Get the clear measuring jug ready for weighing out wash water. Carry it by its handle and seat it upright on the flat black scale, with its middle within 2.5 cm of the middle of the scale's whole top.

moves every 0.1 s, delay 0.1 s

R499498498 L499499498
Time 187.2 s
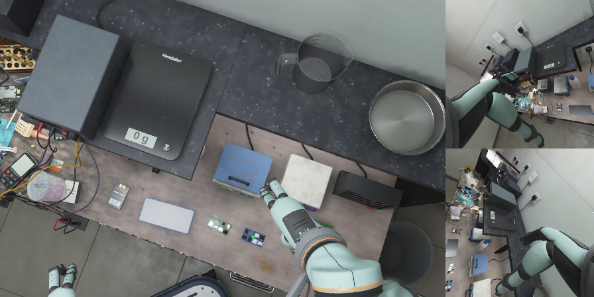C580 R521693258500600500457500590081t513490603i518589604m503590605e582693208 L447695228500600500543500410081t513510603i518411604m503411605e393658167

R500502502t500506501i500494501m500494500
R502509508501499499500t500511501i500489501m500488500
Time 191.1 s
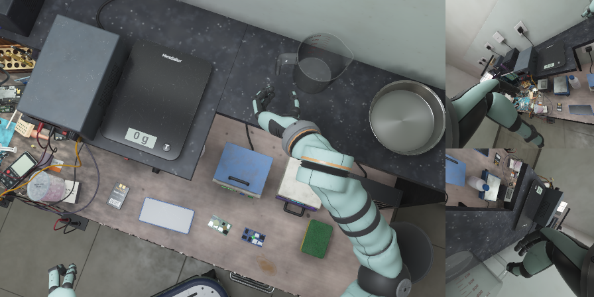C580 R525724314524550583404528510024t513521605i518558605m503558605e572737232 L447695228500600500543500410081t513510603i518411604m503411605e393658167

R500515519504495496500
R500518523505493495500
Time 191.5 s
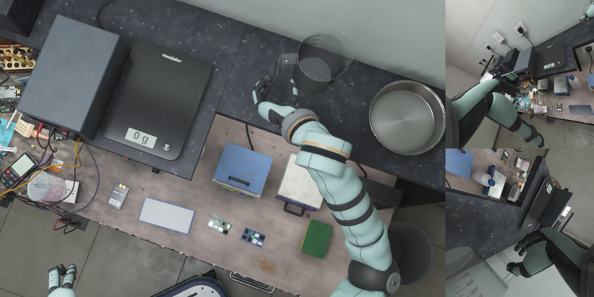C580 R525729321521546587405531506024t513521605i518558605m503558605e568742234 L447695228500600500543500410081t513510603i518411604m503411605e393658167

R499508514501500499500
R498504509
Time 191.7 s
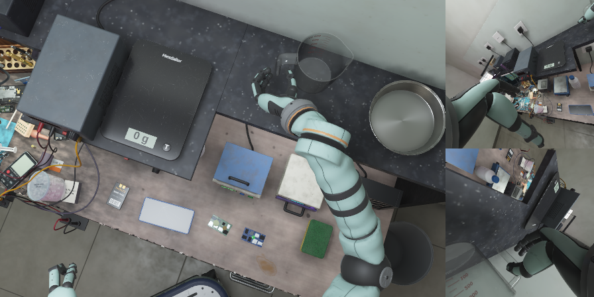C580 R525734328518543588406533503024t513521605i518558605m503558605e565744236 L447695229500600500543500410081t513510603i518411604m503411605e393658167

R498501504
R500499500
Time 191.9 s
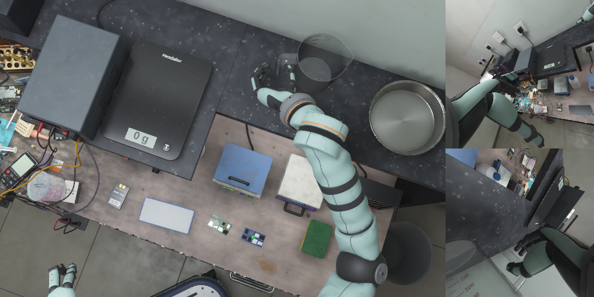C580 R525735330518543589406534503024t513521605i518558605m503558605e563744237 L447695228500600500543500410081t513510603i518411604m503411605e393658167

hold
Rt500504500i500498500m500497500
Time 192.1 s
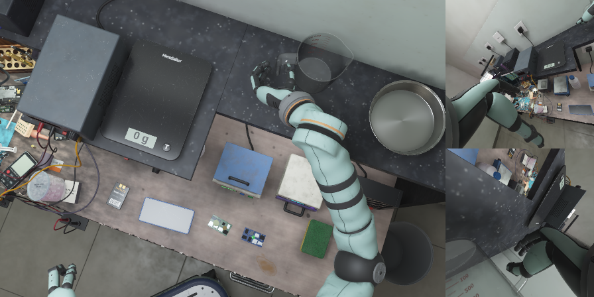C580 R525736331519543589406534503024t513521605i518558605m503558605e563745237 L447695228500600500543500410081t513510603i518411604m503411605e393658167

Rt500506500i500495500m500495500
Rm500495500
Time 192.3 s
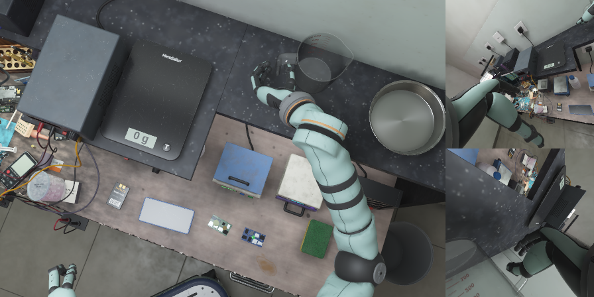C580 R525736331519543589406534503023t513522605i518558605m504558605e563745237 L447695228500600500543500410081t513510603i518411604m503411605e393658167

Rt500505500i500495500m500495500
Rt500505500i500495500m500495500
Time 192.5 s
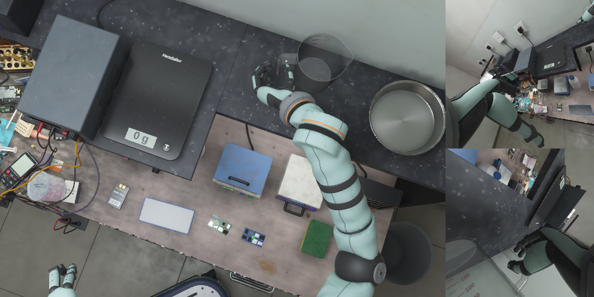C580 R525736331519543589406534504016t513526605i518554605m504554605e563745237 L447695228500600500543500410081t513510603i518411604m503411605e393658167

Rt500505500i500495500m500495500
Rt500500499i500495500m500494500
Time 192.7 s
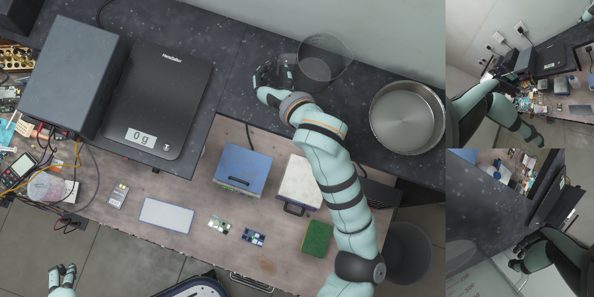C580 R525736331519543589406534504011t513528605i518552605m504551606e563745237 L447695228500600500543500410081t513510603i518411604m503411605e393658167

Ri500499500m500494500
Rm500494500
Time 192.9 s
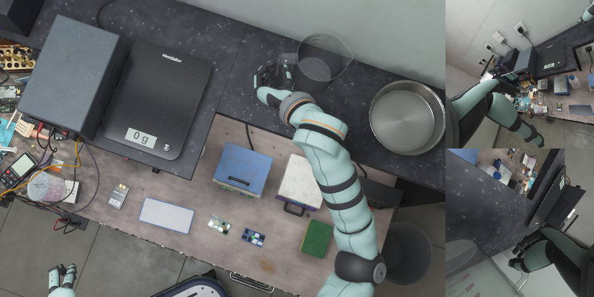C580 R525735331519543589406534504008t513528605i518550606m504548606e563745237 L447695228500600500543500410081t513510603i518411604m503411605e393658167

Rt500505499i500497499m500500499
Rt501511497i500493498m500499498
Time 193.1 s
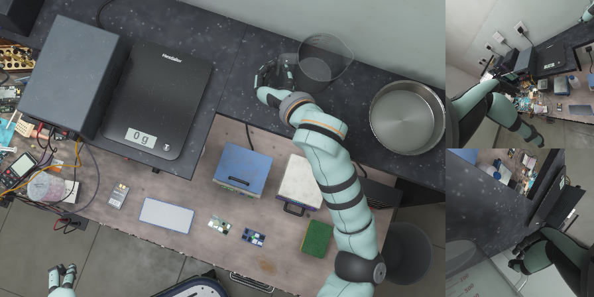C580 R525736331519543589406534504008t513526604i518549606m503545606e563745237 L447695228500600500543500410081t513510603i518411604m503411605e393658167

Rt501516496i499491497m500498498 L500498498
Rt501515495i499491497m500496498
R499498498
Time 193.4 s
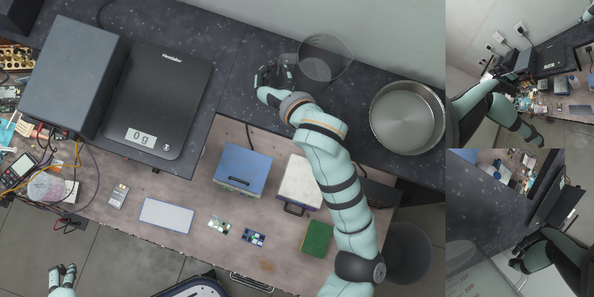C580 R525736331519543589406534504005t513529604i518548605m503546605e563745237 L447695228500600500543500410081t513510603i518411604m503411605e393658167

hold
Ri500490496
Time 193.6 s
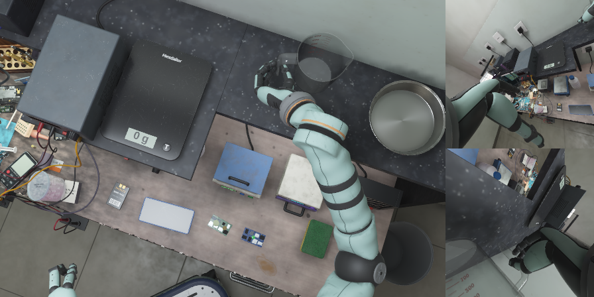C580 R525736331519543589406534504005t513530604i517548606m503546605e563745237 L448695228500600500543500410081t513510603i518411604m503411605e394658167

Rt500513496
R499496498
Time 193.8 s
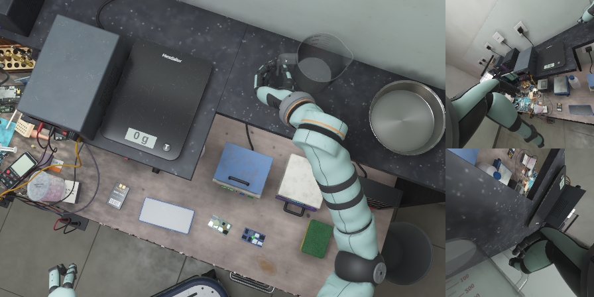C580 R525736331519543589406534504005t513530604i518548606m503546605e563745237 L447695228500600500543500410081t513510603i518411604m503411605e393658167

R500490498
R500482498
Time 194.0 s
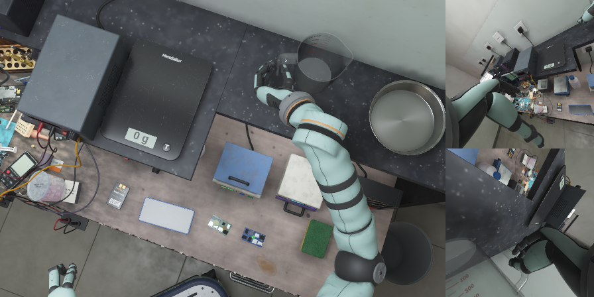C580 R525736331519543589406534504005t513529604i518548605m503546605e563744237 L447695228500600500543500410081t513510603i518411604m503411605e393658167

R499474498e495488507
R499469497e494486508
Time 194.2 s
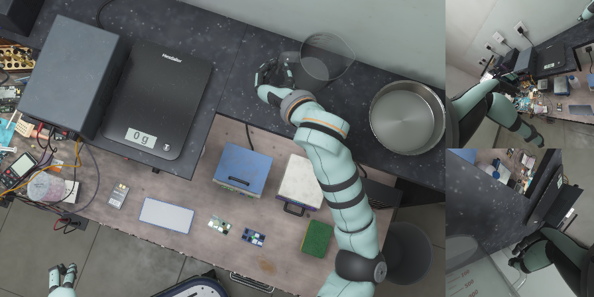C580 R525732331519543589406534504005t514529605i518548605m503545605e563742238 L447695229500600500543500410081t513510603i518411604m503411605e393658167

R499473497t497514495m500499499
R499479498
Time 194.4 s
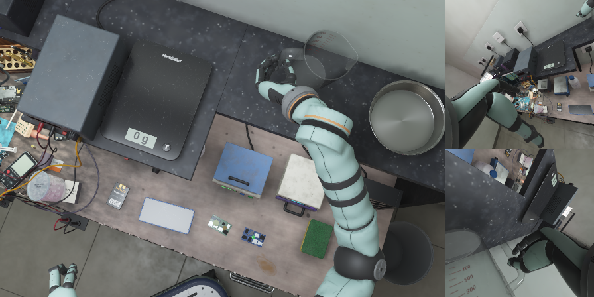C580 R525726331519543589406534503005t516529605i518549605m503544604e561739240 L447695228500600500543500410081t513510603i518411604m503411605e393658167

R500488498
hold
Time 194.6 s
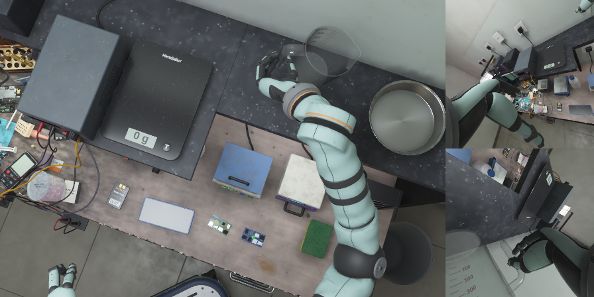C580 R525722331519543588406534504005t515529605i518549605m503544604e561737241 L447695228500600500543500410081t513510603i518411604m503411605e394658167

hold
hold
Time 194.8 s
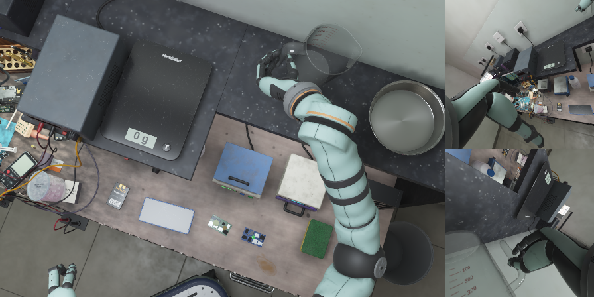C580 R525721331519543588406534504005t515529605i518549605m503544604e561736241 L447695228500600500543500410081t513510603i518411604m503411605e394658167

R491495495501499499500
R482492491501498499500t496514495m501499500
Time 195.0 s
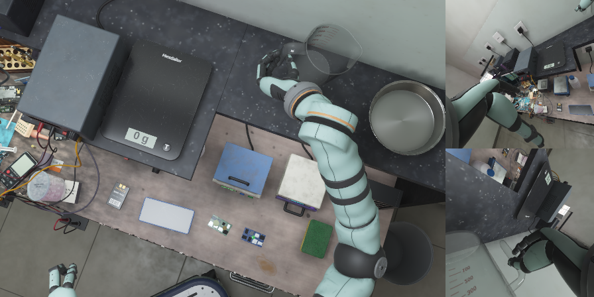C580 R525721331519543589406534504005t515529605i518549605m503544604e561736241 L448695228500600500543500410081t513510603i518411604m503411605e394658167

R473491486500494500500
R465492483500490500500
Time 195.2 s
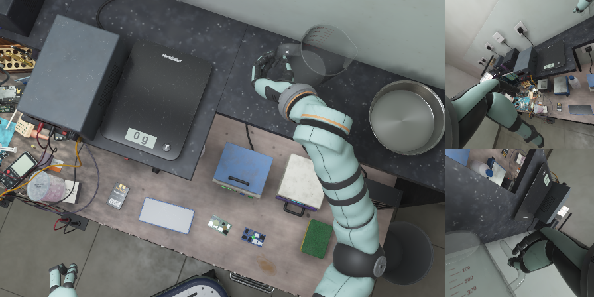C580 R522720330518542589406534503005t515529605i518549605m503544604e560736241 L448695229500600500543500410081t513510603i518411604m503411605e394658167

R463494482500486500500
R464496482500483499500
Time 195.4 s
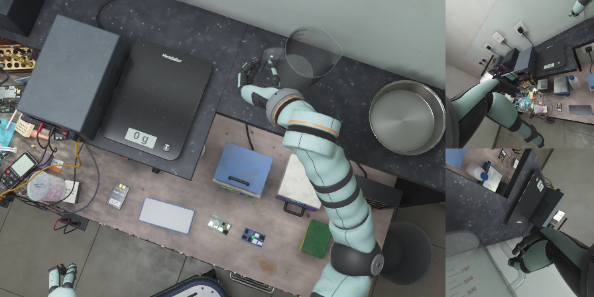C580 R514719326511542590406534496005t515529605i518549605m504545605e559736242 L447695228500600500543500410081t513510603i518411604m503411605e393658167

R465498482500482499500
R465498483500482500500
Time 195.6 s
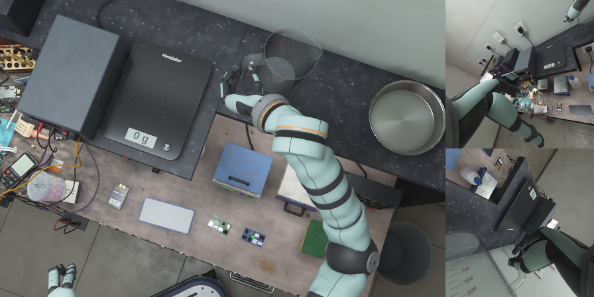C580 R506718323500542591407534484005t515529605i518549605m504545605e557736243 L447695228500600500543500410081t513510603i518411604m503411605e394658167

R465497483500481500500
R465498483500481500500t495514495m500499500e482503508
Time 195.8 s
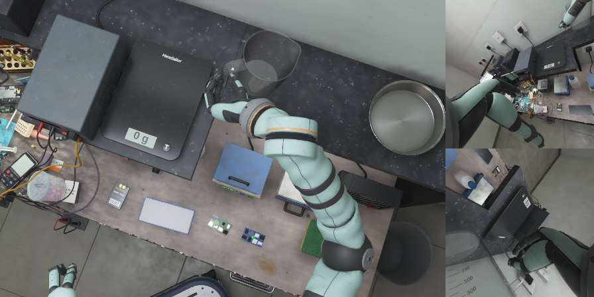C580 R500718320491542590410534475005t515529605i518549605m504545605e555736244 L447695228500600500543500410081t513510603i518411604m503411605e394658167

R464498483500481500500e480504508
R464498483500482499500
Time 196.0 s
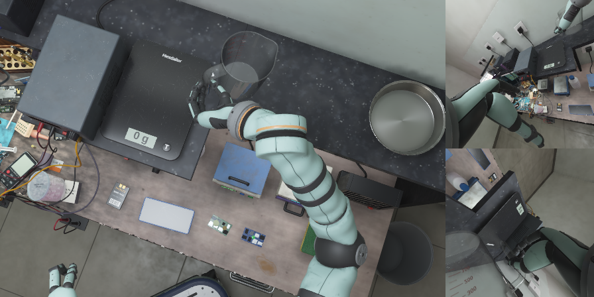C580 R490718316475542587415534459005t514529605i518549605m504545605e551737246 L448695228500600500543500410081t513510603i518411604m503411605e394658167

R465498484500482499500
R465499484500482500500
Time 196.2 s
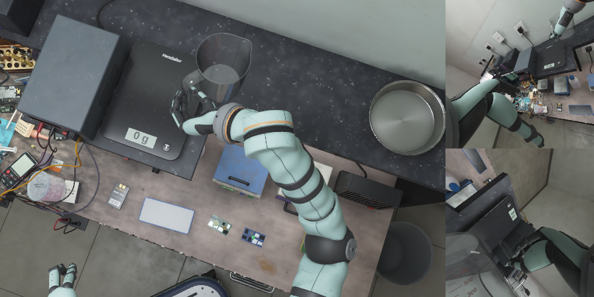C580 R481718312463543583422534448005t514529605i518549605m504545605e547737247 L447695228500600500543500410081t513510603i518411604m503411605e394658167

R464501483500482500500
R463505483501483500500
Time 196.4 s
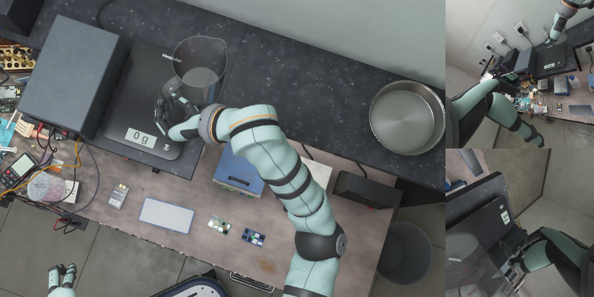C580 R473718309452543577430534437005t514529605i518549605m504545605e542737249 L447695228500600500543500410081t513510603i518411604m503411605e394658167

R468516485501487500500
R474526488499492500500
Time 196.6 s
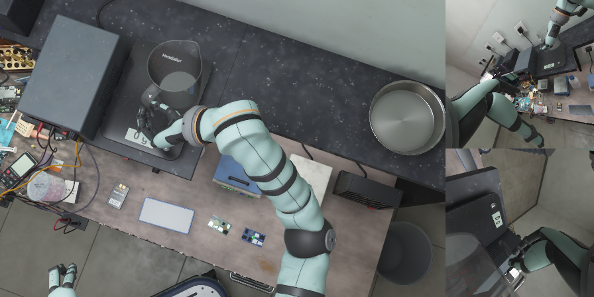C580 R465720305442543570439534429005t514529605i518549605m504545605e537737250 L447695228500600500543500410081t513510603i518411604m503411605e394658167

R486522493496496502500
R497512497493499505500
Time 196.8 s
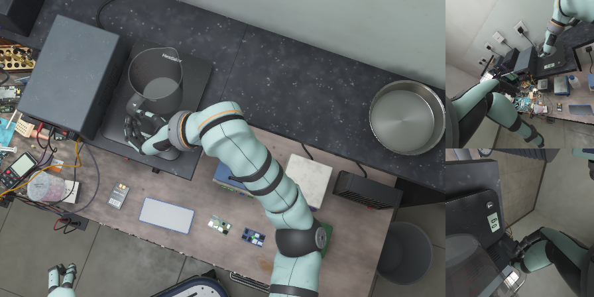C580 R460724303439543566443534425005t513529605i518549605m504545605e534741250 L447695228500600500543500410081t513510603i518411604m503411605e394658167

R501507498492500505500
R501505499494500503500
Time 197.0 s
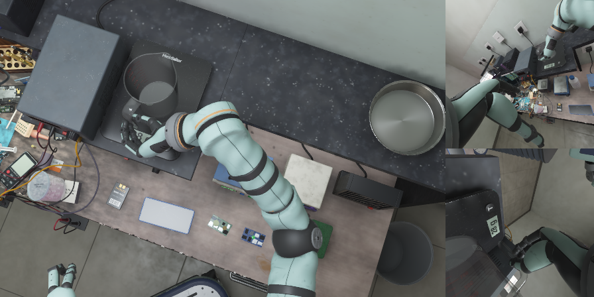C580 R458729302435544562444527422005t513529605i518548605m504546606e534744250 L447695228500600500543500410081t513510603i518411604m503411605e394658167

hold
Rt499513495m500496498
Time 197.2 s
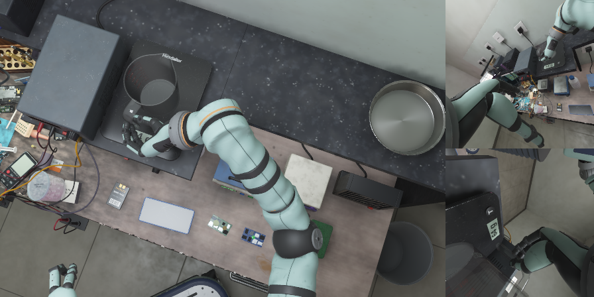C580 R458731302434545560443522421005t511530604i518548605m504547606e534745249 L448695228500600500543500410081t513510603i518411604m503411605e394658167

R498498498500500500500
R499498498
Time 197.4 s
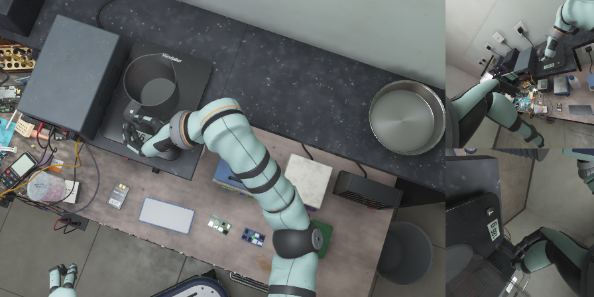C580 R458731302434546560443521421005t511530604i518548605m504547606e534745249 L448695228500600500543500410081t513510603i518411604m503411605e394658167

Rt500510497i499493498m500497499
Rt500503499i500498499m500499499
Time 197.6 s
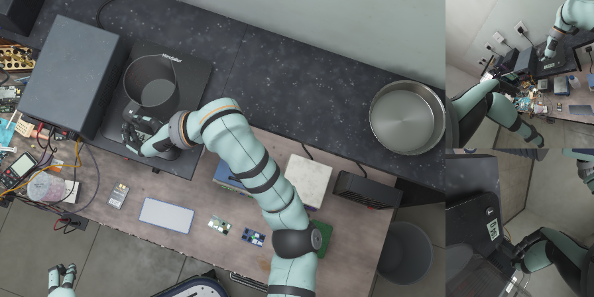C580 R458731302434546560443521421005t511530604i518548605m504547606e534745249 L447695228500600500543500410081t513510603i518411604m503411605e394658167

Rt500499500i500501500m500501500
Rt500499500
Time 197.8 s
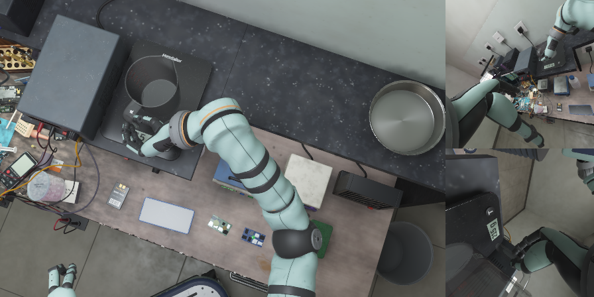C580 R458731302434546560443521421005t511530604i518548606m504547606e534745249 L447695228500600500543500410081t513510603i518411604m503411605e394658167

Rt499498500i500502500m500502500
Rt499498500i500502500m500503500
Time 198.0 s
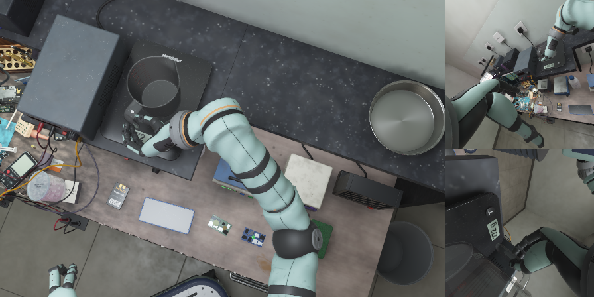C580 R458731302434546560443521421008t512528604i518549606m504548606e534745249 L448695228500600500543500410081t513510603i518411604m503411605e394658167

Rt500494500i500505500m500507500
Rt501493500i500507500m500509500
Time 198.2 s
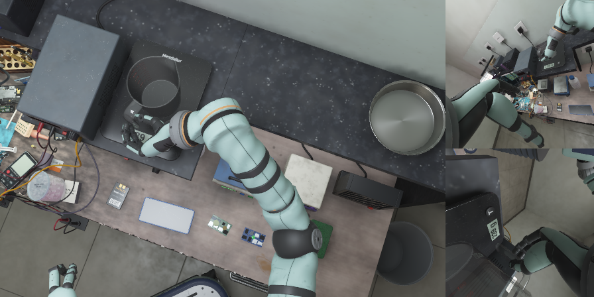C580 R458731302434546560443521421010t511527605i518550605m504549606e534745249 L447695228500600500543500410081t513510603i518411604m503411605e394658167

Rt501495500
hold
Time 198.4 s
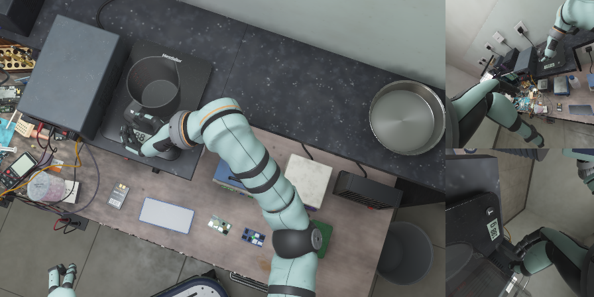C580 R458731302434546560443521421018t512523605i518554605m504554606e534745249 L447695228500600500543500410081t513510603i518411604m503411605e394658167

Ri499502500
hold
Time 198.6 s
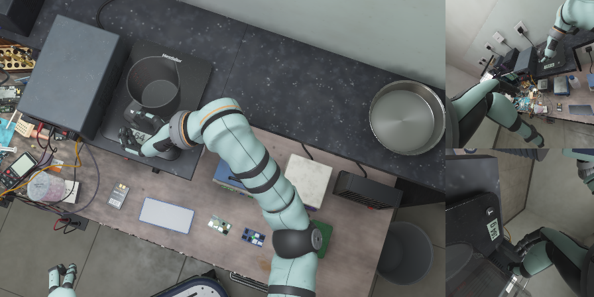C580 R458731302434546560443521421023t512521605i518557605m504558606e534745249 L447695228500600500543500410081t513510603i518411604m503411605e394658167

R500498498
R506495494
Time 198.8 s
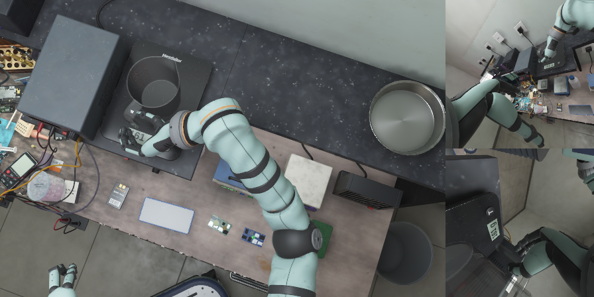C580 R458731302434546560443521421024t512521605i518558605m504558606e534745249 L447695228500600500543500410081t513510603i518411604m503411605e394658167

R513490490
R522482486
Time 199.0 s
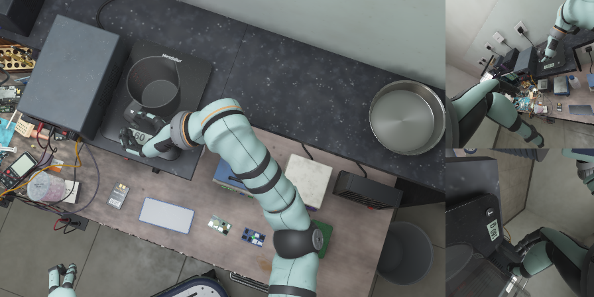C580 R459730302434546560443521421024t512521605i517558605m504558606e535745249 L447695228500600500543500410081t513510603i518411604m503411605e394658167

R528476483
R528471482
